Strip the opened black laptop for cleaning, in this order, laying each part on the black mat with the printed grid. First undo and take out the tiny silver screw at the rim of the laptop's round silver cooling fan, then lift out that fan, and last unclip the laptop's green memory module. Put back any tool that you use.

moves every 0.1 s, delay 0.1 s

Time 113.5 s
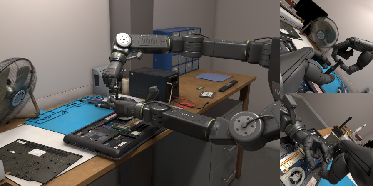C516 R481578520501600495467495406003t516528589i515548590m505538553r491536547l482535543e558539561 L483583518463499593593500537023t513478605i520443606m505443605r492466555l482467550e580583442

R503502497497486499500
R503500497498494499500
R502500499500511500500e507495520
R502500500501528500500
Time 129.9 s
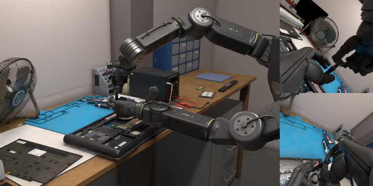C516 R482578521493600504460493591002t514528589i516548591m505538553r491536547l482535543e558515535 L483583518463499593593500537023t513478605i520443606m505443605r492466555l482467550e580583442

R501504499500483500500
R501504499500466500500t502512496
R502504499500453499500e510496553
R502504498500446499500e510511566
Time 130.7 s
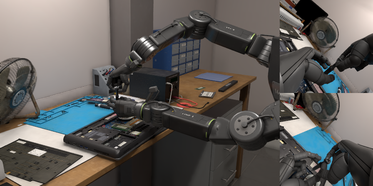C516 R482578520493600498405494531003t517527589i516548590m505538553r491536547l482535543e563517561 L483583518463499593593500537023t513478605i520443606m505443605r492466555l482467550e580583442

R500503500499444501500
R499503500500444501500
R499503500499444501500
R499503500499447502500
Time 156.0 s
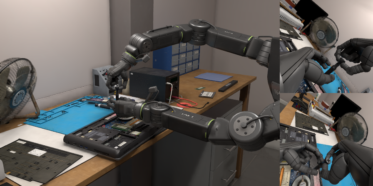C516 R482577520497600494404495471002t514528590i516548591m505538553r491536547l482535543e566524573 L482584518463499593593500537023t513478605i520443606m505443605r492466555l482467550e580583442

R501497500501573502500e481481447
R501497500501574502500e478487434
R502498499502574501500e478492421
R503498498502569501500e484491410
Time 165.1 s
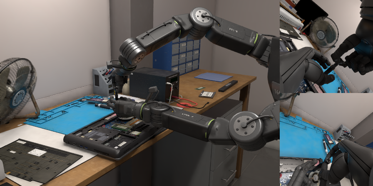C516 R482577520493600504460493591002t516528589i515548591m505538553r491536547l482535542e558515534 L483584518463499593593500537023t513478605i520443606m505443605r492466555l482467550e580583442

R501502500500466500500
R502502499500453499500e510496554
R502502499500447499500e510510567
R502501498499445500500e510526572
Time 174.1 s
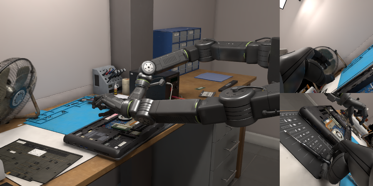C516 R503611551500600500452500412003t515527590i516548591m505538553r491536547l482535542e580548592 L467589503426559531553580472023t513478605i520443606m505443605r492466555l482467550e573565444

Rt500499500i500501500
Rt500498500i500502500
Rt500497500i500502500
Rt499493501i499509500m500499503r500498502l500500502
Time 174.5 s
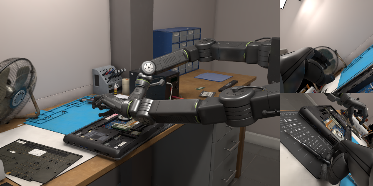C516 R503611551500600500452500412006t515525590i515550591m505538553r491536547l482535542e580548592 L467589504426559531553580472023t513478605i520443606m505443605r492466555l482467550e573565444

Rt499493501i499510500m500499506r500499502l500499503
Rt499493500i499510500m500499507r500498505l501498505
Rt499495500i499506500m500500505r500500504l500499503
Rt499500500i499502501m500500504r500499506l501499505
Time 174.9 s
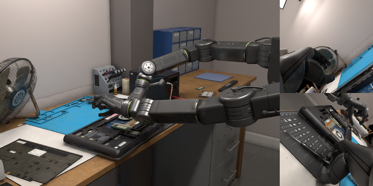C516 R503611550500600500452500412016t514519590i515559591m505536558r491535550l482534545e580548592 L467589503426559531553580472023t513478605i520443606m505443605r492466555l482467550e573565444

R501499499t500502500i500498500r500499503l500500503
Rt500505500i500495500m500500499r500499500l501500500
Rm500500497r500500498
Rt500504499r500500497
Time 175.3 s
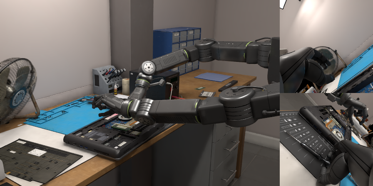C516 R503611550500600500452500412016t514519590i514559591m505536562r491534554l482533549e580548592 L467589503426559531553580472023t513478605i520443606m505443605r492466555l482467550e573565444

R501498499t500503499i500498499m500500497l500500498
R501497499i500498500m500500497r500500498
R501495499t500498501i499502501m500500504r500500502l500500501
R501491499l500500503
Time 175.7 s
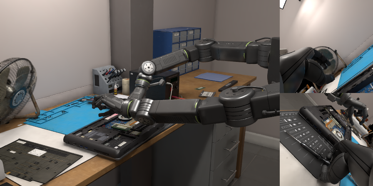C516 R503611550500600500452500412010t514523589i515555590m505536557r491534552l482533547e580548592 L467589504426559531553580472023t513478605i520443606m505443605r492466555l482467550e573565444

R501485500
R501478500i500501500r500500502
R502471499
R502472499
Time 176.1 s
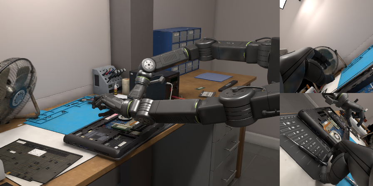C516 R502607551500600500452500412014t514521590i514558591m505536562r491534554l482533549e580546593 L467589504426559531553580472023t513478605i520443606m505443605r492466555l482467550e573565444

R502481499
hold
hold
hold
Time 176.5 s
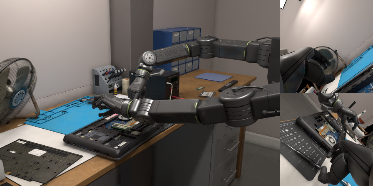C516 R503600551500600500452500412014t514521590i514558591m505536562r492533555l482533550e581544594 L467589503426559531553580472023t513478605i520443606m505443605r492466555l482467550e573565444

hold
hold
R496484492501500500500t501505500i501495500
R489473483502501499500e485487487
R479474469504501498500
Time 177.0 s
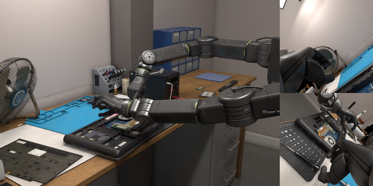C516 R502598549500600500452500412011t514523591i515556591m505536562r492533555l482533550e581544593 L467589504426559531553580472023t513478605i520443606m505443605r492466555l482467550e573565444

R472485459506502497500t500502500i500497500
R467495451507502496500t500501500
R466499448508503496500i499500500
R465502447508503496500t500500499i500497499m500500499
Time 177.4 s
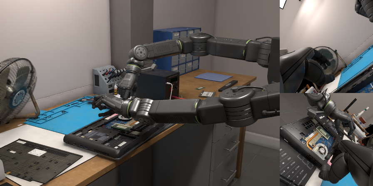C516 R493593537505600506451508413005t515526591i515552591m505536562r492533555l482533550e571540583 L467589503426559531553580472023t513478605i520443606m505443605r492466555l482467550e573565444

R467505448507503497500t499500500i500500501m500501500
R475512460506502498500t500501500i500498500
R486519475t501504499i501496499m500500498r500501498l500500498
R494520489t500501500i500501500m500500501r500500501l500500501e492509479
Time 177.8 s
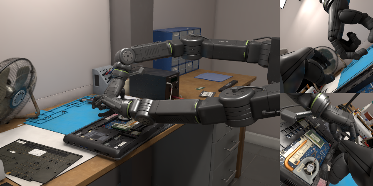C516 R483596521509599514449517416005t514527590i515551592m505537562r492533555l482533550e559540563 L466589503426559531553580472023t513478605i520443606m505443605r492466555l482467550e573565444

R499518496m500500501r500500501 L504498500
R501511499i499503501l501500501
hold
hold
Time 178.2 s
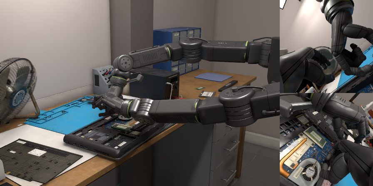C516 R482601520509598515449517416004t514528590i515552592m505537563r492534556l482533550e557543558 L467589504426559531553580472023t513478605i520443606m505443605r492466555l482467550e573565444

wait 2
Rt500503500i500497500
Ri500498499m500500499r500500499
Rt501505499i501496498m500500497r500500498l500500498
Rt500499500i500499500m500499500r500501500l499500500
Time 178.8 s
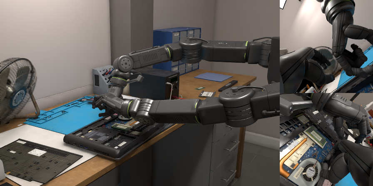C516 R482602520509599515449517416002t514529590i515551592m505537563r492534556l482533550e557543559 L467589504426559531553580472023t513478605i520443606m505443605r492466555l482467550e573565444

Rt500501499i500497499m500500499r500500499l500500499
Rt500499501i500500501m500500502r500500501l500500501
Rt500501500i500499500m500500501
Rt500500501i500500501
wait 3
L513494487500501500500
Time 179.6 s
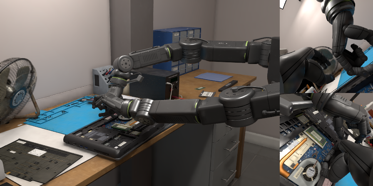C516 R482602520509599515449517416000t515530591i515548592m506536562r492534555l482533550e557543559 L467589504426559531553580472023t513478605i520443606m505443605r492466555l482467550e573565444

L523489476
R501498499500503500500 L533485465500502499500
R502497498498510501500 L540483459500503498500
R502497500497517502500 L544483456500503498500
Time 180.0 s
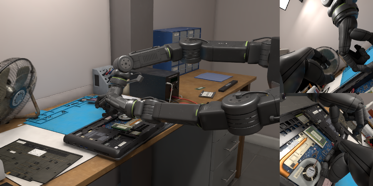C516 R481601520509599515447517417000t515530591i515548592m506536562r492534555l482533550e557542559 L473586496426559532553580472023t513478605i520443606m505443605r492466555l482467550e572564421

R502497501497521503500 L546485455500503498500
R502496501497523503500 L547486454500503498500e518486431
R502496500497523504500 L547488454501504498500e522486436
R502497499497523504500 L547489455501504498500
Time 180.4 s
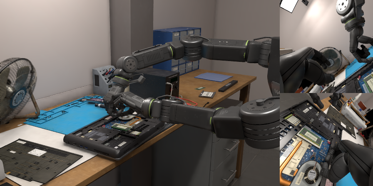C516 R482601520509599510431514429000t515530591i515548592m506536562r492534555l482533550e559540564 L486582484428561534553579471023t513478605i520443606m505443605r492466555l482467550e575561403

R502497500497522504500e505485507 L548490455500504498500
R502497500497523504500 L548490455500504498500
R502497500497523504500 L548490455500503498500
R503497500498523504500 L547489455500503498500
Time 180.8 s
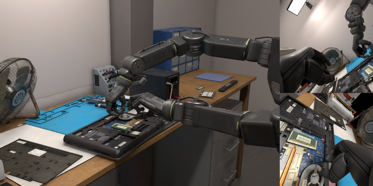C516 R482600520507600504414508449000t515530591i515548592m506536562r492534555l482533550e561536567 L502579469430562536554578469023t513478605i520443606m505443605r492466555l482467550e585557383

R503498500498523504500e501491500 L547489455500503498500e546487454
R502498500499523504500 L544490459500503498500e546486459
R502499500499523504500e499499498 L537492466501503498500
R502499499499523504500 L526494476
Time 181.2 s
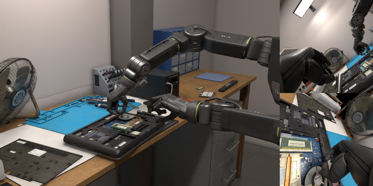C516 R482600520503600501404503473000t515530591i515548592m506536562r492534555l482533550e562531568 L518576455433563538554577467023t513478605i520443606m505443605r492466555l482467550e600553368

R502500500500523505500e498504497 L515497487500502499500
R501500500500523505500
R501501500500523505500
R501500500500523505500
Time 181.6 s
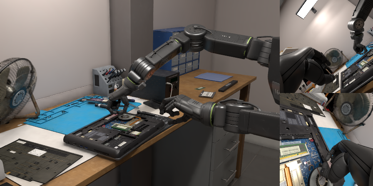C516 R482600520498600500400498499000t515530591i515548592m506536562r492534555l482533550e561532567 L524575449434564540554577466023t513478605i520443606m505443605r492466555l482467550e608552363

R502500499501523505500
R502500499501523505500
R502501499502523505500 L501499500
R502502499502523504500
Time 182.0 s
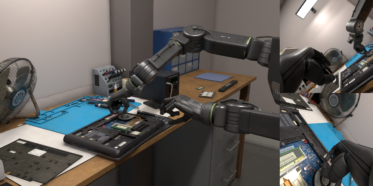C516 R482600520493600502404493525000t515530591i515548592m506536562r492534555l482533550e560532564 L524575449435564540554577466023t513478605i520443606m505443605r492466555l482467550e608552363

R502502499502523504500
R502503499502523504500e491500474
R502503499503523504500
R502502500503523504500
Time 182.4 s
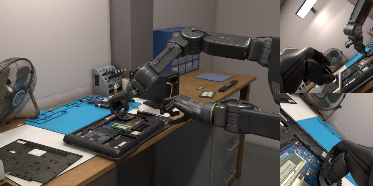C516 R482601519489599506414488550000t515530591i515548592m506536562r492534555l482533550e557533557 L524575449435564540555577466023t513478605i520443606m505443605r492466555l482467550e608551363

R502503500504523503500e492504469
R501503500504523503500e492503465
R501504499504523503500e493501460
R501502499503520502500e495501465
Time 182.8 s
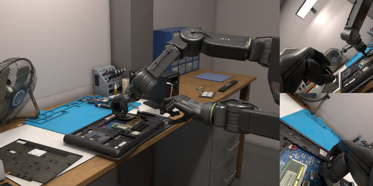C516 R483603520488598513433482572000t515530591i515548592m506536562r492534555l482533550e554533544 L524575449435564540555577466023t513478605i520443606m505443605r492466555l482467550e608551363

hold
R501499500501506501500
hold
hold
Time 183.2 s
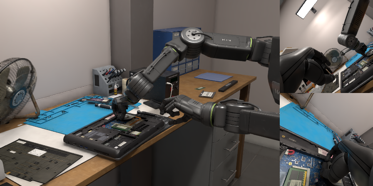C516 R483603519488598517444480580000t515530591i515548592m506536562r492534555l482533550e554533539 L524575449435564540555577466023t513478605i520443606m505443605r492466555l482467550e608551363

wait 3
L500499501
R501499502 L499500502
hold
hold
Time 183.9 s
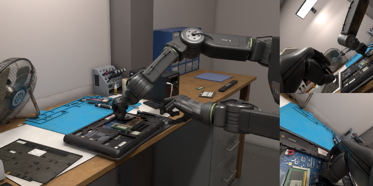C516 R483603519488598517445479581000t515530591i515548592m506536562r492534555l482533550e554533539 L524575449435564540554577466023t513478605i520443606m505443605r492466555l482467550e608551363

hold
R501500501
R501501501
R501502501
R501502501
